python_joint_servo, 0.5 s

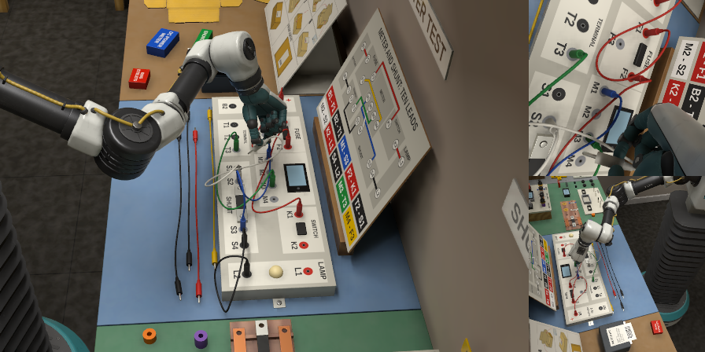R joints 2 64 87 40 -88 -2, 315 -656 137, -58 -33 -74, 81 -24 -53, 0, tips 17 36 106, 19 57 108, 7 45 63, -10 43 56, -22 42 51. Torso joints 462. Base. Camera -770 -922 1131, 70 17 -69, 27 -96 3
arm.servo_j([0.029, 1.125, 1.523, 0.705, -1.537, -0.038])
arm.gripper.move(0.000)
arm.move_thumb(0.017, 0.036, 0.106)
arm.move_index(0.019, 0.057, 0.108)
arm.move_middle(0.007, 0.045, 0.063)
arm.move_ring(-0.010, 0.043, 0.056)
arm.move_little(-0.022, 0.042, 0.051)
torso.move(0.462)
base.move(0.000, 0.000, 0.000)

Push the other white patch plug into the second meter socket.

arm.servo_j([0.052, 0.981, 1.457, 0.338, -1.464, 0.269])
arm.move_thumb(0.018, 0.044, 0.102)
arm.move_index(0.020, 0.047, 0.103)
arm.move_ring(-0.011, 0.042, 0.057)
